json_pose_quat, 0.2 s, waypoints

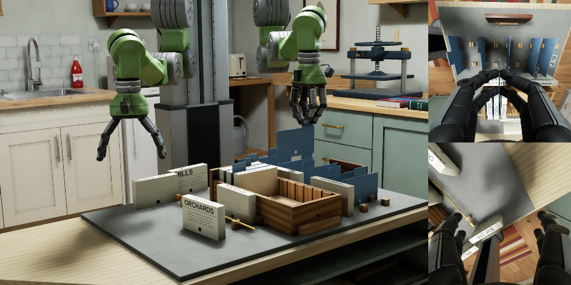R 386 -511 167, 0 0 -100, -54 -84 0, 126, tips 18 -74 146, 18 74 146, -18 74 146, -18 -75 146. L 511 -44 215, 0 -2 -100, 100 -1 0, 0, tips 18 6 146, 18 -7 146, -18 -7 146, -18 6 146. Base. Camera 1609 -1111 446, -81 56 -19, 57 82 -3
{"right": {"position": [0.386, -0.511, 0.167], "rotation": [0.001, 0.960, -0.281, 0.002], "gripper": 0.126, "thumb": [0.018, -0.074, 0.146], "index": [0.018, 0.074, 0.146], "middle": [-0.018, 0.074, 0.146], "ring": [-0.018, -0.075, 0.146]}, "left": {"position": [0.511, -0.044, 0.215], "rotation": [0.006, 0.709, 0.705, -0.009], "gripper": 0.000, "thumb": [0.018, 0.006, 0.146], "index": [0.018, -0.007, 0.146], "middle": [-0.018, -0.007, 0.146], "ring": [-0.018, 0.006, 0.146]}, "base": [0.000, 0.000, 0.000]}

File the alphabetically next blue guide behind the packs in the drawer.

{"right": {"thumb": [0.018, -0.074, 0.147], "ring": [-0.018, -0.074, 0.146]}, "left": {"position": [0.530, -0.100, 0.217], "rotation": [0.020, 0.708, 0.706, -0.019], "thumb": [0.018, -0.002, 0.142], "index": [0.018, 0.004, 0.140], "middle": [-0.018, 0.006, 0.140], "ring": [-0.018, -0.007, 0.140]}}
